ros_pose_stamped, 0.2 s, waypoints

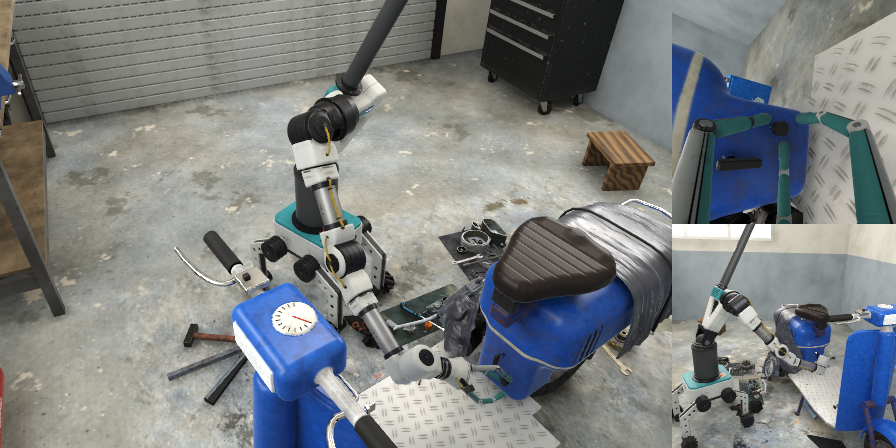R 888 -207 360, 61 64 -46, -44 -21 -87, 40, tips 0 -27 199, 23 13 199, -23 13 199. Base. Camera 1129 -1244 1680, -50 61 -62, 77 64 0
pose: {position: {x: 0.8884, y: -0.2066, z: 0.3600}, orientation: {x: -0.764, y: 0.385, z: -0.149, w: 0.497}}
gripper: {position: 0.0405}
thumb: {thumb_x: 0.0000, thumb_y: -0.0269, thumb_z: 0.1993}
index: {index_x: 0.0228, index_y: 0.0128, index_z: 0.1989}
middle: {middle_x: -0.0231, middle_y: 0.0135, middle_z: 0.1992}
base: {forward: 0.0000, left: 0.0000, turn_left: 0.000}

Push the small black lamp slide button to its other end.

pose: {position: {x: 0.8756, y: -0.2201, z: 0.3697}, orientation: {x: -0.764, y: 0.385, z: -0.149, w: 0.497}}
gripper: {position: 0.0402}
index: {index_x: 0.0233, index_y: 0.0130, index_z: 0.1989}
middle: {middle_x: -0.0240, middle_y: 0.0141, middle_z: 0.1985}
